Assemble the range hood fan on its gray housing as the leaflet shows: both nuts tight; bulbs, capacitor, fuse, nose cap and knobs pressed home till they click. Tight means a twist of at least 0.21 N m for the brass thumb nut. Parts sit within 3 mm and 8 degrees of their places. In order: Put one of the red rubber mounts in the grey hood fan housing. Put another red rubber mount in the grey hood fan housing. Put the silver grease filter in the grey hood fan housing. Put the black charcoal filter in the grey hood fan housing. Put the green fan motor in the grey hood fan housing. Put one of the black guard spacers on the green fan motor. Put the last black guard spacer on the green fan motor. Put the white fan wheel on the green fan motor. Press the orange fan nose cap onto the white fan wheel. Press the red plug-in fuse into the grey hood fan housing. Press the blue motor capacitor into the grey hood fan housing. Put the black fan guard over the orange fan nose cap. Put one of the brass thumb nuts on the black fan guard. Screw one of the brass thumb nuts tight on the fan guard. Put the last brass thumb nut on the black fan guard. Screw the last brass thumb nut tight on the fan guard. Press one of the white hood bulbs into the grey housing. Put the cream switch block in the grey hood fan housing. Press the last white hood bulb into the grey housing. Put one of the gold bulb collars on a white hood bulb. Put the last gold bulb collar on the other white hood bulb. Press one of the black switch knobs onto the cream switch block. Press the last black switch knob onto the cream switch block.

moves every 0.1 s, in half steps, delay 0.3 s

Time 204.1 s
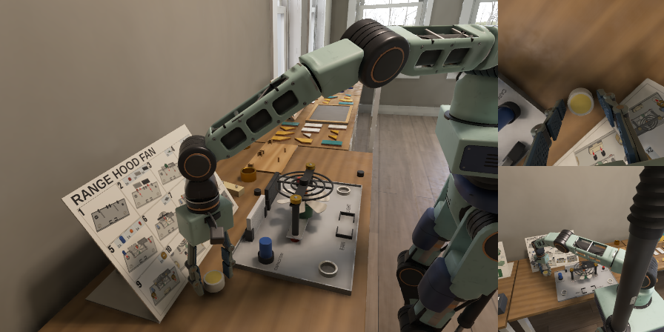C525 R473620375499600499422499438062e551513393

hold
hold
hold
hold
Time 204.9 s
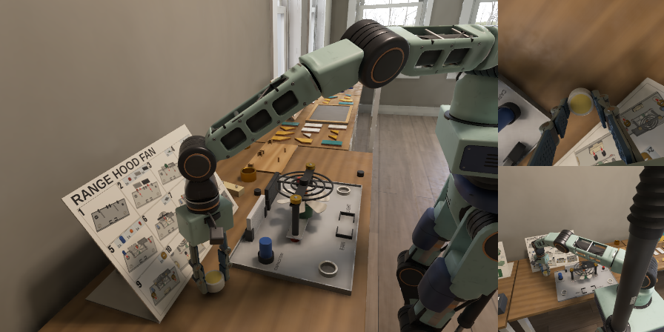C525 R473620375500600499421499438043e551513393

R574424552
R582428557
R581428559
R580428562
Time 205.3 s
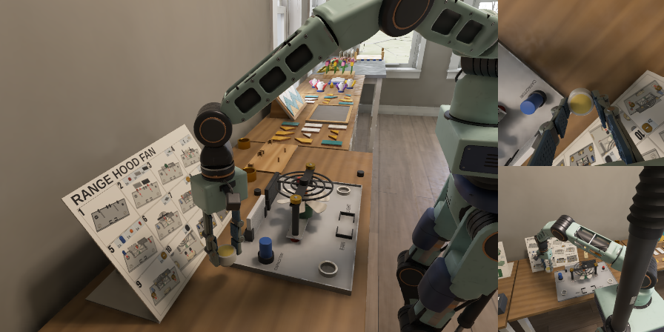C525 R482605382498600498422498438043e557492391

R582430566
R582434567
R585450573
R586468577
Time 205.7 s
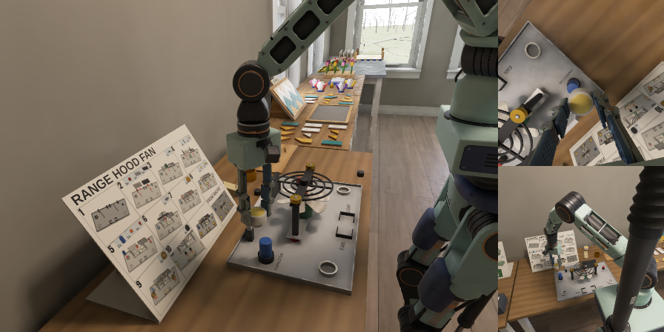C525 R500590395498600498422498438043e568468395

R589484582e548452536
R591492588
R588498587
R585500588
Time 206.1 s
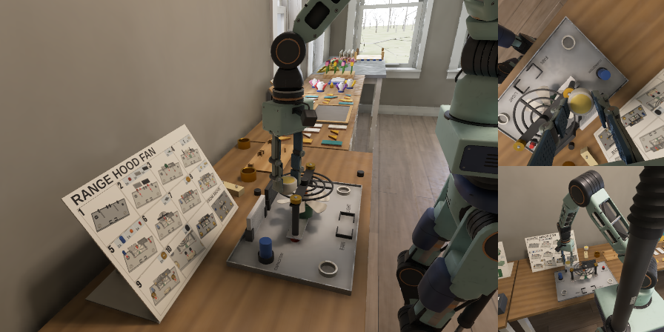C525 R519580411498600499422498438043e581451404

R584504591
R581510590
R578518587
R572528585
